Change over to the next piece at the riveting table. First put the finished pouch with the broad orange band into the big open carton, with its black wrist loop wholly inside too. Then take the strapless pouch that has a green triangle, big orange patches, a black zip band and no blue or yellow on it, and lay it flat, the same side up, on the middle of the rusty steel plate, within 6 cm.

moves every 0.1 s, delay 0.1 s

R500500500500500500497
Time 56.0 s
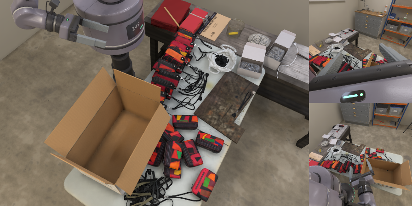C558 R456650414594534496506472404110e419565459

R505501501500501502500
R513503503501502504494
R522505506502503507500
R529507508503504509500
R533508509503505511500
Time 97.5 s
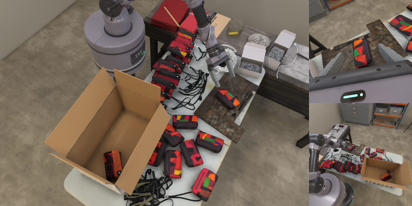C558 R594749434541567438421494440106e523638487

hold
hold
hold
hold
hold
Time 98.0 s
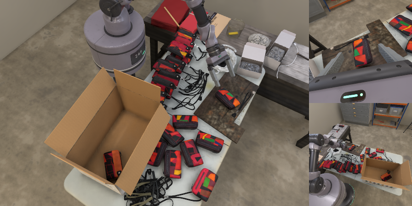C558 R594749434541567438420494440106e523637488

hold
hold
hold
hold
hold
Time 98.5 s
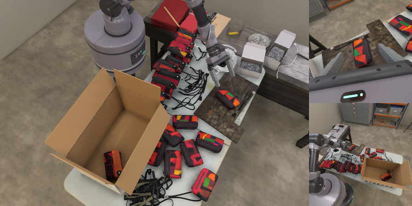C558 R594749434541567438420494440106e523637488

done
